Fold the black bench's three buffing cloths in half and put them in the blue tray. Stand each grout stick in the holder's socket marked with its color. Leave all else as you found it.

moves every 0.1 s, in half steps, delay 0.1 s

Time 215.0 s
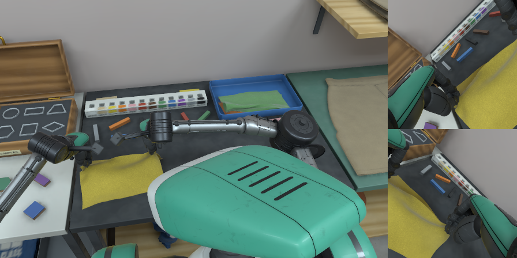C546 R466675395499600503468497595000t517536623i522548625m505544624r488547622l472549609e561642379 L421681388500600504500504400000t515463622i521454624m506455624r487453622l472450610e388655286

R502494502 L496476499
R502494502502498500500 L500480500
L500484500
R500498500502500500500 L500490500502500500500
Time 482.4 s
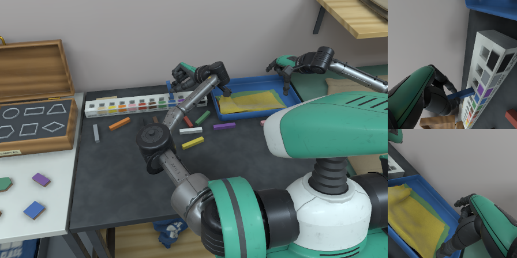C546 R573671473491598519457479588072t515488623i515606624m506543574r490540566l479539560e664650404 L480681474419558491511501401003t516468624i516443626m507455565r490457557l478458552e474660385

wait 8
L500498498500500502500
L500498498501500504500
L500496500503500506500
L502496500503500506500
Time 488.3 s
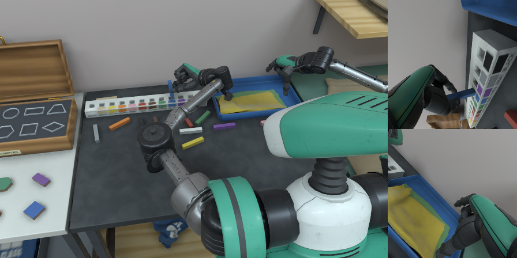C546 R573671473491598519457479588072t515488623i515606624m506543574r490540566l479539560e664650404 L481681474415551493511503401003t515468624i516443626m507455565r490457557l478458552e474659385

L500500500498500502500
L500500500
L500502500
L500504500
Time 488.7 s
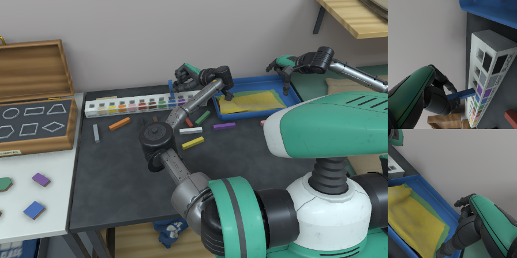C546 R573671473491598519457479588072t515488623i515606624m506543574r490540566l479539560e664650404 L481681474414550492511503401003t515468624i516443626m507455565r490457557l478458552e475659386

L500504500
L500504498
L500506498
L500508500
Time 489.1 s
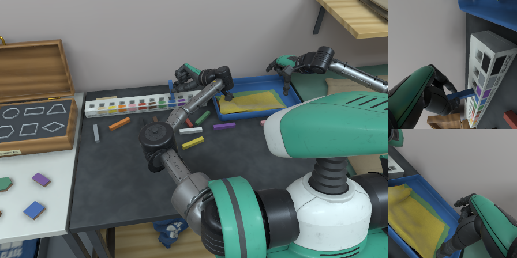C546 R573671473491598519457479588072t515488623i515606624m506543574r490540566l479539560e664650404 L481681474414550492511503401003t515467624i516443626m507455565r490457557l478458552e475659386

L498508500
hold
hold
hold
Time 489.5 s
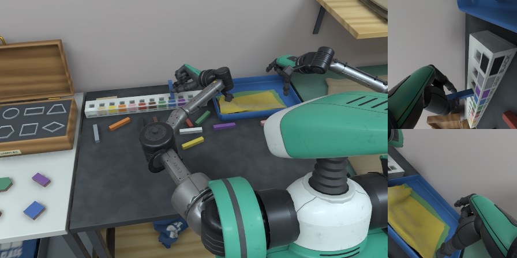C546 R573671473491598519457479588072t515488623i515606624m506543574r490540566l479539560e664650404 L481682474414550492511503401003t513467624i516443626m507455565r490457557l478458552e475659386

hold
Lt504492498
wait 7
Lt505492498
hold
hold
hold
hold
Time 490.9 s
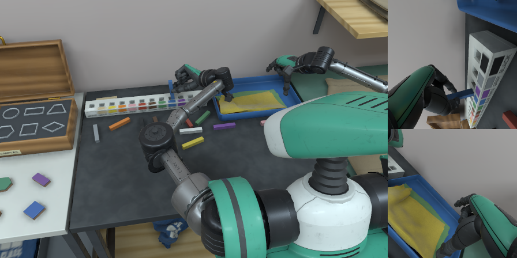C546 R573671473491598519457479588072t515488623i515606624m506543574r490540566l479539560e664650404 L481682474414550492511503401003t515467624i516443626m507455565r490457557l478458552e475660386

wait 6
R498500500500498500500t500501500i500495501 L500502500
R498500502t500507502i500488502 L500496500
R499500504502496502500t500512501i500484501 L500492498
Rt500515501i500486501 L500488498
R498498502502496500500i500488500 L500486500
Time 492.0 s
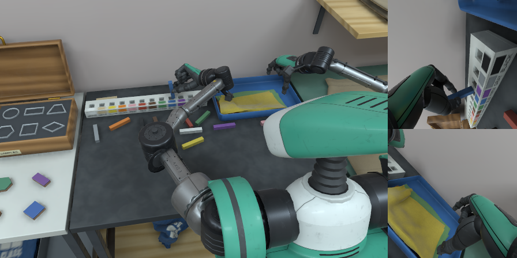C546 R573672473490598519455478587054t515497625i516591625m506543574r490540566l479539560e664650404 L481681474414550492511503401004t518468624i516443626m507455565r490457557l478458552e475659386

R496498503502494502500t500510500i500488500 L500486500
R496500503502494502500t500511500i500489500 L500492498500508500500t500491498
R498500502502494502500t500511500i500488500 L499496496500516500500
R496498503502494502500t500509500i500495500 L499498494500520500500
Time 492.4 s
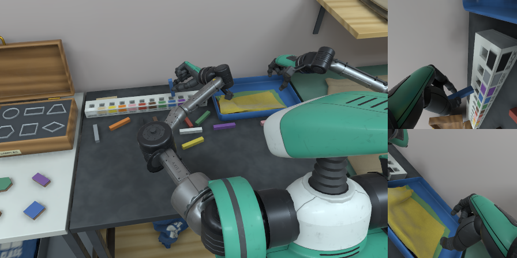C546 R572672474488597520452477585033t515511625i516576626m506543574r490540566l479539560e664650404 L481679474414550496506503400003t518468624i516443626m507455565r490457557l478458552e474658385

R498498502502494502500t500509500i500495500 L501496494500524500500
R496500503502494502500t500501500i500498500 L501498494500528500500
R497500504502492502500t501507499i501488498m500500499r500500499l500500499 L499498494498528500500t499492498
R489500506502492502500t500502500i499499500m501500500r501500500 L497498494500530500500e461494465
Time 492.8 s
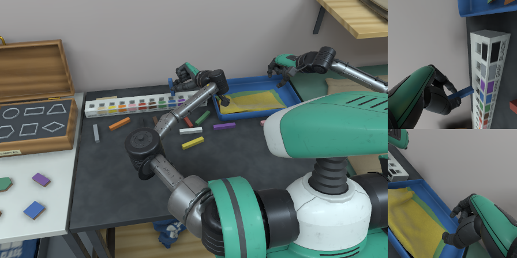C546 R571671475486597521448475582022t515519625i516570626m506543574r490540566l479539560e664651404 L481678474414550512487503401003t517468625i516443626m507455565r490457557l478458552e467659380

R483502506504492503500t500505499i500496499m500500501 L499498494500532500500
R476504505504490503500t499502500i499504501m500500501r500500501l501500500 L499498492500534500500
R474502505504488503500 L499500492500534500500
R471502506504488503500 L497500494500534498500
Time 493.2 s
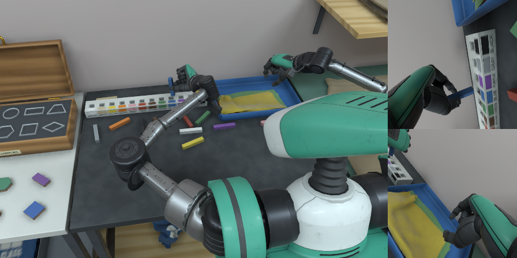C546 R566672476482596523442471576016t515524624i515568626m506543574r490540566l479539559e662653405 L481678473421550535461502408004t516468625i516443626m507455565r490457557l478458552e456659369

R469504506504488503500 L497498494500534498500
R467504508505486505500 L497496494500532500500
R465502509505486505500 L497498494500532500500
R465502509505486505500 L497500494500532500500
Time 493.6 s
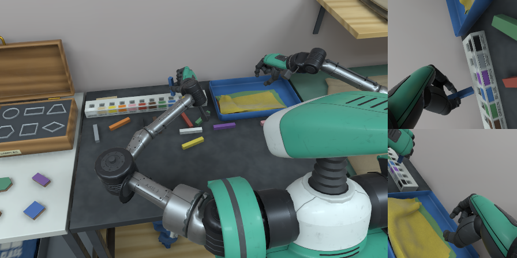C546 R560673478477594524437467570017t515524624i515569626m506543574r490540566l479539559e660654407 L481678473430550551442502419004t516468625i516443626m507455565r490457557l478458552e452659362

R465502507505486505500 L495500495500532500500
R465504507505488505500 L495500495500532500500
R463504507505488505500 L495500495500534500500
R463502509505486505500e477502511 L495500495500534500500
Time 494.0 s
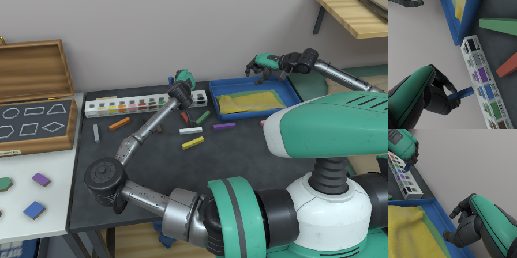C546 R550674480470593524431462561017t515524624i515569626m506543574r490540566l479539559e653656410 L481678472447550569421502438004t516468625i516443626m507455565r490457557l478458552e446658352

R463502509505486505500 L493500495500534498500
R465502509504488503500 L496500497498534498500
R467504506504490503500 L494500497500532500500t499491498e494484483
R469504506505490505500 L494500497500532500500
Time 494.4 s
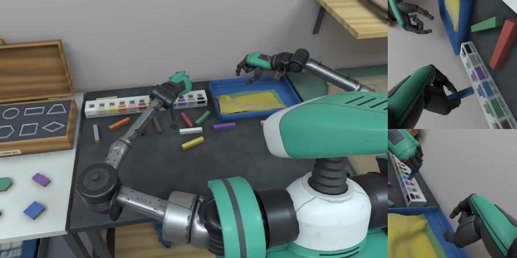C546 R543674481466591523427459554017t515524624i515569626m506543574r490540566l479539559e649657412 L481678472464551578410502457004t516468625i516443626m507455565r490457557l478458552e445656348

R469502506505488505500 L494500497500530500500
R473502508504490503500 L496500499500528500500
R474502505504492503500 L498500498500528500500
R478502505503492504500 L500500498500524500500
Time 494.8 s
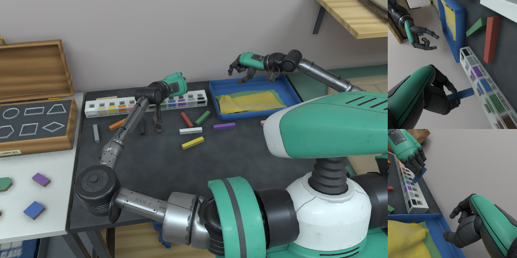C546 R535675483461589523424454546017t515524624i515569626m506543574r490540566l479539559e642659414 L480678472484551585402502480003t515468625i516443626m507455565r490457557l478458552e444657347

R482502504502492502500 L498500498500520500500
R488500502 L500498498500512500500
hold
hold
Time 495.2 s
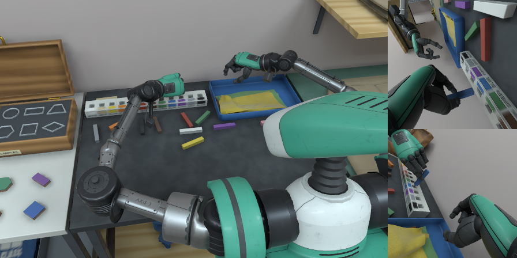C546 R533676483459588523423453543017t515524624i515569626m506543574r490540566l479539559e640660415 L480678471492550586401503489003t515468625i516443626m507455565r490457557l478458552e445658348

R502498500
L500500500
L498502500502498500500
L498504498504496499500
L496504497506496497500
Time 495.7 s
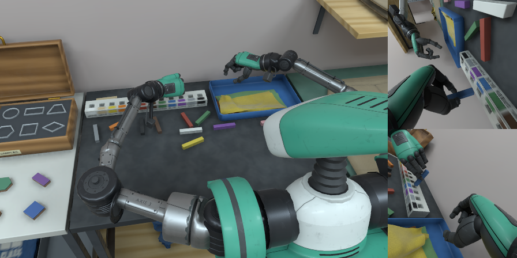C546 R533676483459588523423453543017t515524624i515569626m506543574r490540566l479539559e640660415 L480679472491550586401503488003t515468625i516443626m507455565r490457557l478458552e445659347

L496506497508496497500
L496508497510494497500
L496506497508494497500
L496504499506496499500
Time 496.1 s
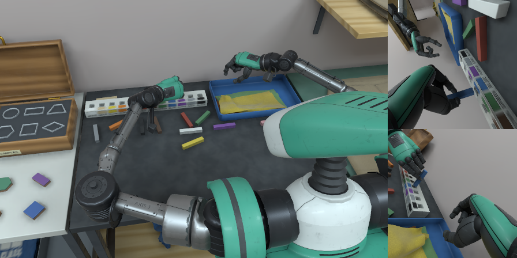C546 R533676483459588523423453543017t515524624i515569626m506543574r490540566l479539559e640660415 L479680471489545589401506485003t515468625i516443626m507455565r490457557l478458552e444660345

L496504499506498499500
hold
hold
hold
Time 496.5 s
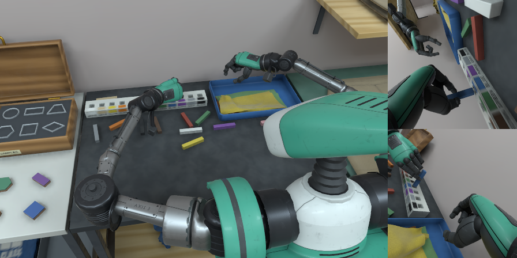C546 R533676483459588523423453543017t515524624i515569626m506543574r490540566l479539559e640660415 L478681471488542590402507483003t515468625i516443626m507455565r490457557l478458552e444661343

L502500500
L502502500
L502504500
L500504500
L500504500
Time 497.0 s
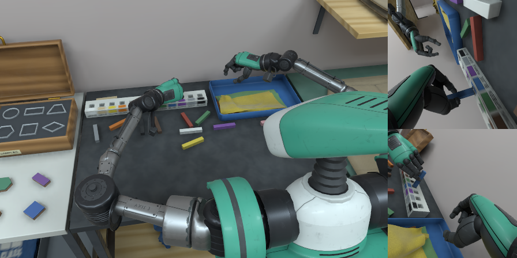C546 R533676483459588523423453543017t515524624i515569626m506543574r490540566l479539559e640660415 L479682471488542590402507483003t515468625i516443626m507455565r490457557l478458552e444661343

L500504498
L500506498
L500506500
L500504500
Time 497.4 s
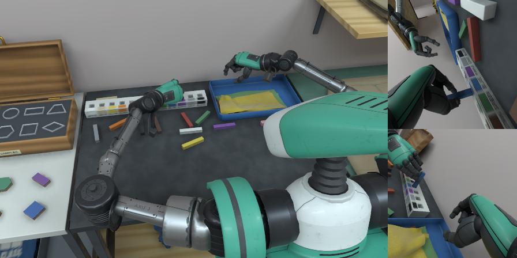C546 R533676483459588523423453543017t515524624i515569626m506543574r490540566l479539559e640660415 L479683471488542590402507483003t515468625i516443626m507455565r490457557l478458552e444662343

L500502500
hold
hold
hold
L502502498
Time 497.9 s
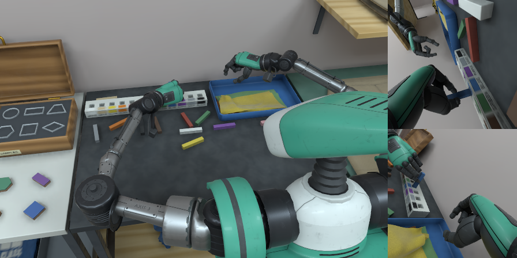C546 R533676483459588523423453543017t515524624i515569626m506543574r490540566l479539559e640660415 L479684471488542590402507483003t515468625i516443626m507455565r490457557l478458552e444662343

L502506498
L500510500t502491497
L500510500
L500508500
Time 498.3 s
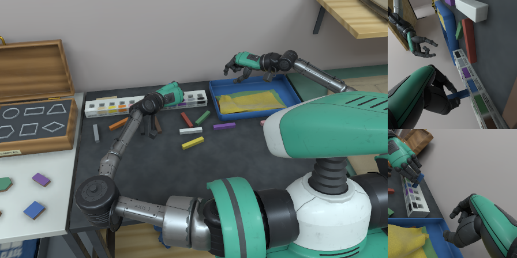C546 R533676483459588523423453543017t515524624i515569626m506543574r490540566l479539559e640660415 L479686471488542590402507483003t515467625i516443626m507455565r490457557l478458552e444662343

L500506500
hold
hold
hold
Lt500496499i500504499
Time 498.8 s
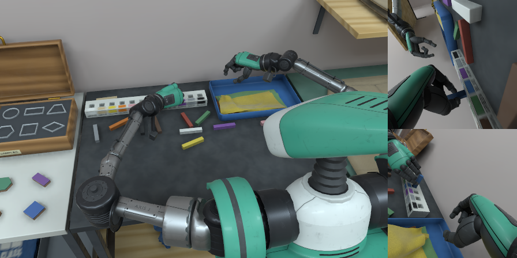C546 R533676483459588523423453543017t515524624i515569626m506543574r490540566l479539559e640660415 L479687471488542590402507483003t516468624i516443626m507455565r490457557l478458552e444663343

Lt500499500i500501500
Lt500501500i500499500
Lt500502500i500499500
Lt500502500i500498500
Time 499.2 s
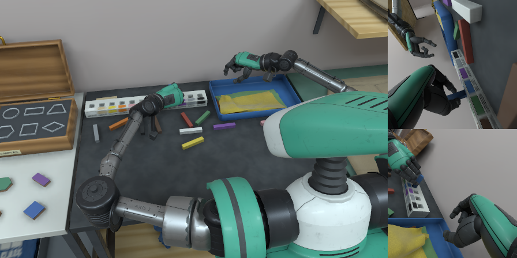C546 R533676483459588523423453543017t515524624i515569626m506543574r490540566l479539559e640660415 L479687471488542590402507483006t515469625i516442626m507455565r490457557l478458552e444663343

Lt500503500i500497500
Lt500507500i499490499m500500502r500500502l500501501
Lt500505500r500503504l501503503
Lt500502500m500502505r500503504l500501503
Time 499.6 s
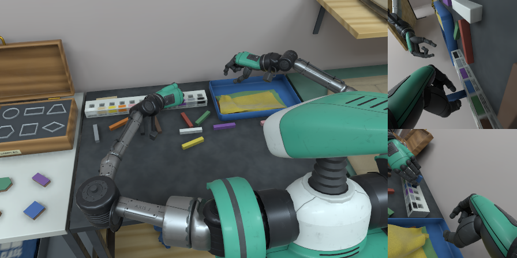C546 R533676483459588523423453543017t515524624i515569626m506543574r490540566l479539559e640660415 L479687471488542590402507483014t515474625i516436626m507455566r490457558l478459552e444663343

Lm500501504r500500502l500501502
Lr500500502l500500502
Lm500500502r500500502
Lm499500502l501500502
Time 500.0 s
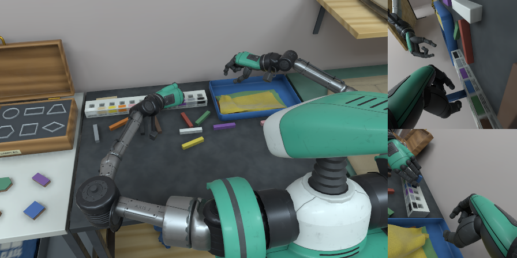C546 R533676483459588523423453543017t515524624i515569626m506543574r490540566l479539559e640660415 L479687471488542590402507483016t515475625i515431625m507456570r490459562l478461556e444663343

Lm499500502r500500502
Lm500500502r500500502l500500502
Li500501500m500500502r500500502l500500502
Lm500500502r500500502
hold
Ll501500501
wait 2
L501496492t500499500i500501500
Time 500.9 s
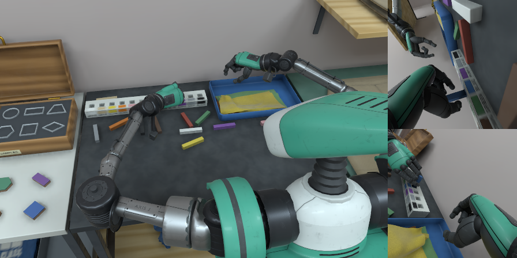C546 R533676483459588523423453543017t515524624i515569626m506543574r490540566l479539559e640660415 L479687471488542590402507483016t515475625i515431625m506457574r490459566l479461560e444663343

L502492486
L502488482
L503488479
L503488479
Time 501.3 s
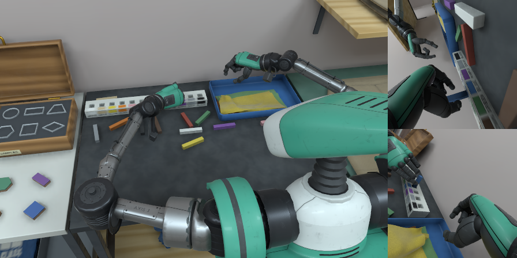C546 R533676483459588523423453543017t515524624i515569626m506543574r490540566l479539559e640660415 L479685469488542590402507483015t515474625i515432625m506457574r490459566l479461560e443662341

L504488481500498498500
L504490485499494494500
L507492489496490488500
L509494489496488484500
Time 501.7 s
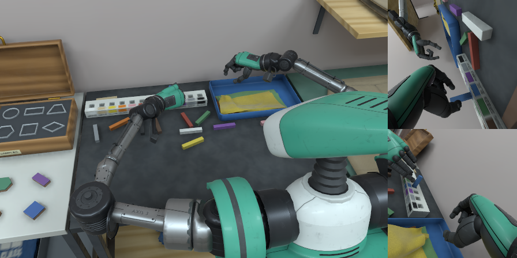C546 R533676483459588523423453543017t515524624i515569626m506543574r490540566l479539559e640660415 L480683464486543589402510480015t515474625i515432625m506457574r490459566l479461560e442660337

L509494489496486484500
L509494491496486482500e497478490
L509492493495484480500e499482496
L509492491493482479500e499490494
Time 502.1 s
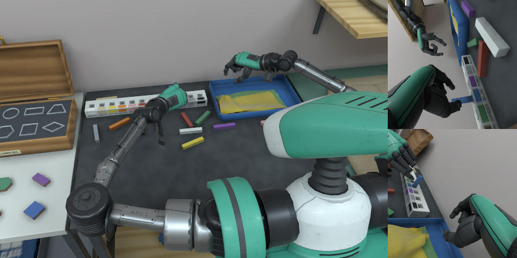C546 R533676483459588523423453543017t515524624i515569626m506543574r490540566l479539559e640660415 L482682462483548586407521469015t515474625i515432625m506457574r490459566l479461560e442657335

L511494491493482479500e499492496
L511496491493480477500
L511494492493480475500
L509494493493478475500
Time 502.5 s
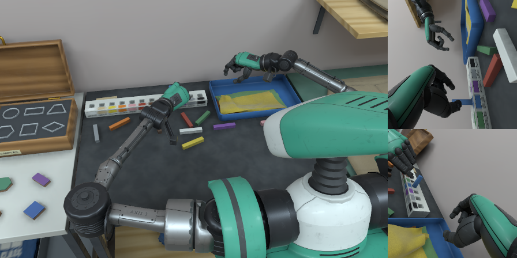C546 R533676483459588523423453543017t515524624i515569626m506543574r490540566l479539559e640660415 L484681460480556581417534455015t515474625i515432625m506457574r490459566l479461560e441657334

L509492493493478475500
L511492494493478475500
L511492494494476472500
L511494492494476472500
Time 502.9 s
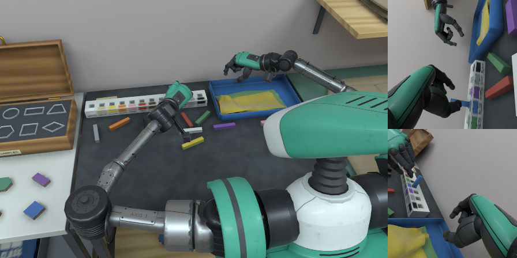C546 R533675483459588523423453543017t515524624i515569626m506543574r490540566l479539559e640660415 L486680459478564574434546441015t515474625i515432625m506457574r490459566l479461560e442659334

L509494493492478473500
L509494493492478473500
L509494493493478475500
L511494492493478475500
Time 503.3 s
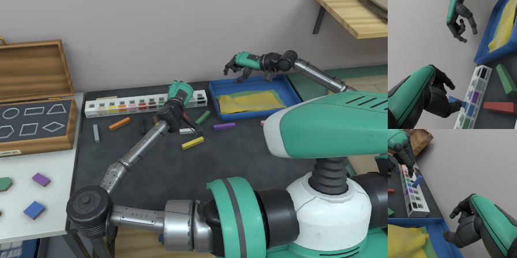C546 R533675483459588523423453543017t515524624i515569626m506543574r490540566l479539559e640660415 L488679457480571567453553430015t515474625i515432625m506457574r490459566l479461560e442660335

L511494494493478475500
L509496493493478477500
L509498493493480477500
L509500493493480477500
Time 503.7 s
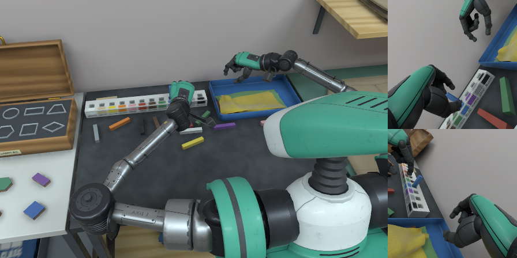C546 R533676483459588523423453543017t515524624i515569626m506543574r490540566l479539559e640660415 L490679455484579559478556420015t515474625i515432625m506457574r490459566l479461560e443662339

L509502491493480477500
L509504491493480477500e504498514
L509506493493478477500
L509506491493478477500
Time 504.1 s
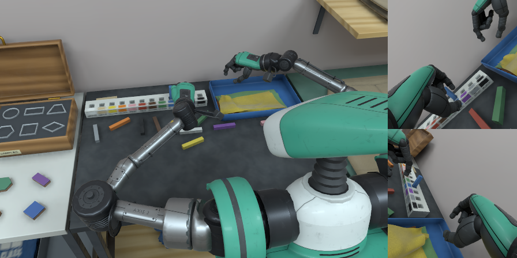C546 R533675483459588523423453543017t515524624i515569626m506543574r490540566l479539559e640660415 L492680453490584553501554416015t515474625i515432625m506457574r490459566l479461560e443662342

L509508491493478475500
L509508491493478475500
L511510491493478475500
L511510491493478475500
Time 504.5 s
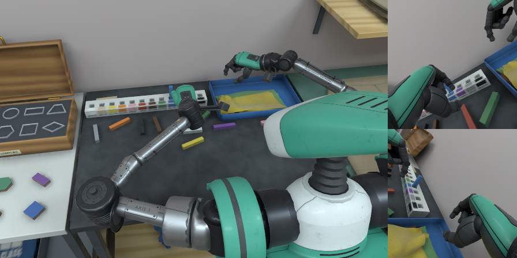C546 R533676483459588523423453543017t515524624i515569626m506543574r490540566l479539559e640660415 L494681452497587548523548415015t515474625i515432625m506457574r490459566l479461560e444664344

L509510491492478473500
L509510491493478475500
L507510491493478475500
L509510493493480475500
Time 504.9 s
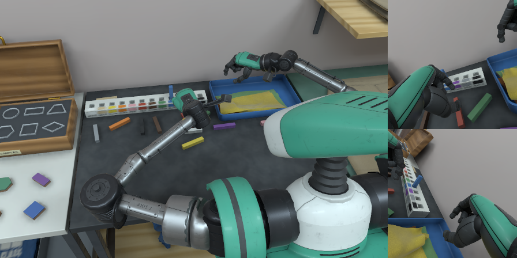C546 R533676483459588523423453543017t515524624i515569626m506543574r490540566l479539559e640660415 L497684449507590544545536419015t515474625i515432625m506457574r490459566l479461560e446666347

L507512491493480477500
L507512491493480479500e504500512
L509510491493482479500
L507508493493482479500
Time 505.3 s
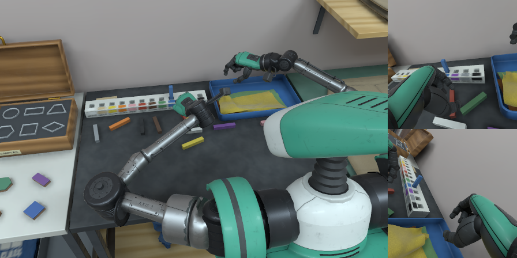C546 R533676483459588523423453543017t515524624i515569626m506543574r490540566l479539559e640660415 L499687447517590541563523426015t515474625i515432625m506457574r490459566l479461560e447667350

L507508493493482479500
L505508493495484480500
L505508493496486484500
L505508493496488486500
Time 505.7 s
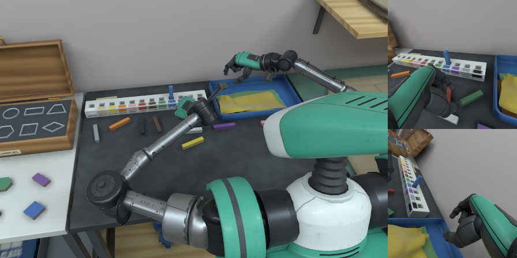C546 R533675483459588523423453543017t515524624i515569626m506543574r490540566l479539559e640660415 L501689446525588540575508434015t515474625i515432625m506457574r490459566l479461560e447668352

L505506493496490486500
L503502496497494492500
hold
hold
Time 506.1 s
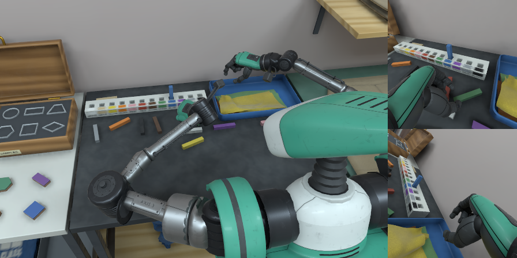C546 R533676483459588523423453543017t515524624i515569626m506543574r490540566l479539559e640660415 L502690445530586540580500440015t515474625i515432625m506457574r490459566l479461560e448669352

L500504500
L502510500
L502514500
L502514502
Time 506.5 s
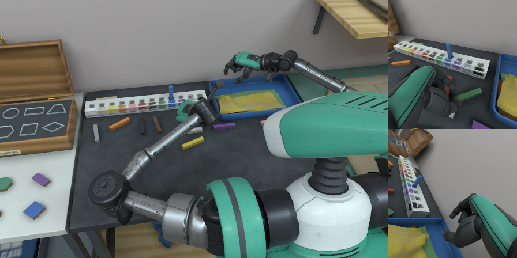C546 R533676483459588523423453543017t515524624i515569626m506543574r490540566l479539559e640660415 L502691445530587540580500440015t515474625i515432625m506457574r490459566l479461560e448670352

L502514502
L504514499
L502512498
L500510498
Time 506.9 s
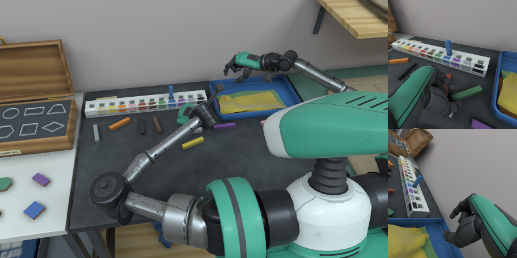C546 R533676483459588523423453543017t515524624i515569626m506543574r490540566l479539559e640660415 L503694445530587540580500440015t515474625i515432625m506457574r490459566l479461560e448671352

L500510500
L500508500
L500506500
L500506500
